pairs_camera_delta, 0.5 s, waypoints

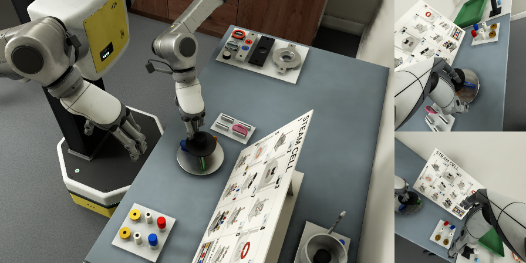R -171 11 779, -1 61 79, 92 32 -23, 104, tips 9 -10 133, 25 112 135, 7 113 135, -11 113 131. L -31 -15 1081, -4 56 83, -34 -79 51, 34, tips 13 -17 134, 17 -87 136, 7 -47 81, -11 -43 71. Camera 933, 1 -61 -79

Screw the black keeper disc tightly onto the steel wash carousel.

R: position x=+1 y=+0 z=+0 rotation rx=+0.0 ry=-0.1 rz=+0.0 | L: position x=+53 y=-7 z=+14 rotation rx=+1.1 ry=-2.4 rz=-2.2 grip=-2 thumb thumb_x=+0 thumb_y=+0 thumb_z=+0 index index_x=+0 index_y=+5 index_z=-1 middle middle_x=+0 middle_y=+0 middle_z=-1 ring ring_x=+0 ring_y=+0 ring_z=-1
